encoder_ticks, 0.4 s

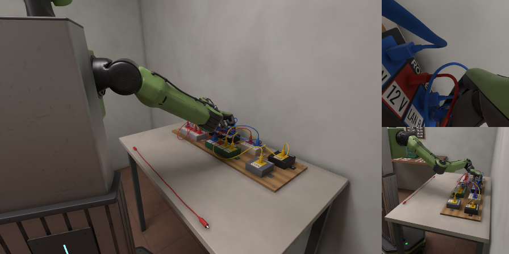R joints 4 58 82 -100 49, 324 -667 873, -56 -29 -77, 30 -94 14, 0, tips 11 39 122, 16 63 126, 7 46 63, -10 38 59. Torso joints 670. Base. Camera -531 -230 1258, 91 -21 -36, -24 -97 -2
2096,2703,2981,910,2609,0,11,39,122,16,63,126,7,46,63,-10,38,59,670,0,0,2048

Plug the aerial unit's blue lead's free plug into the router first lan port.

2082,2693,2974,932,2614,0,20,69,108,21,30,111,7,45,64,-10,38,59,670,0,0,2048
